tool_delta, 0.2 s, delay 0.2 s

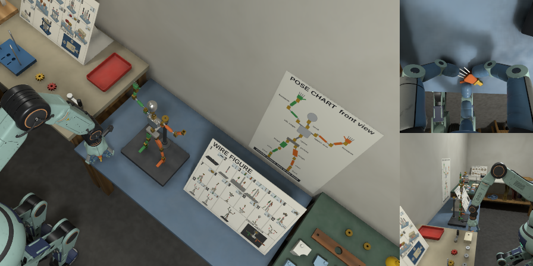R -289 1530 631, 0 100 -1, 42 -1 -91, 24, tips 0 -21 133, 16 9 133, -17 10 133. Base. Camera 2192, 8 89 44, 100 -9 0

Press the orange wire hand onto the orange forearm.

R500500500500500500483t500504497i493496495m507496496 B500500500
